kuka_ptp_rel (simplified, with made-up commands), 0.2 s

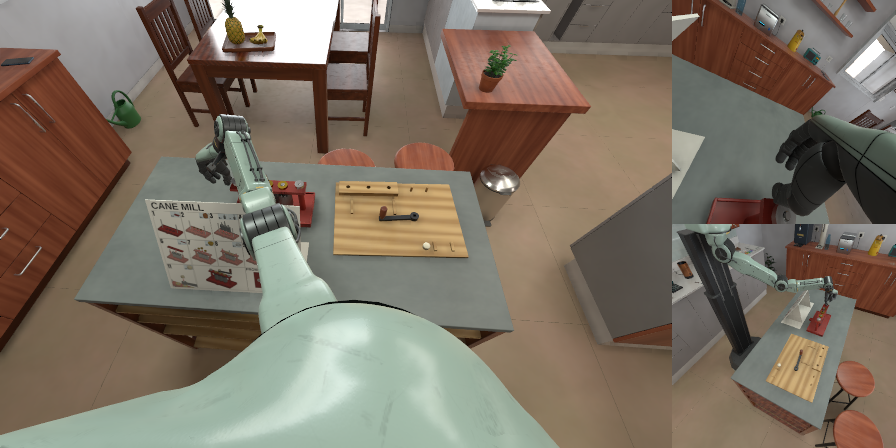R joints -35 53 45 23 -69 -41, 662 518 159, 0 -1 -100, 28 96 -1, 29, tips 16 34 147, 31 82 150, 8 83 150, -13 49 79. Torso joints 740. Base. Head 11 56. Camera 101 14 848, 55 11 -83, 19 -98 0

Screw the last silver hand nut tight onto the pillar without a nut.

PTP_REL {A1 0.72, A2 -3.63, A3 7.15, A4 -0.02, A5 -3.61, A6 0.62}
GRIP(33.4)
SET_thumb({thumb_x 3.1, thumb_y -2.1, thumb_z 0.4})
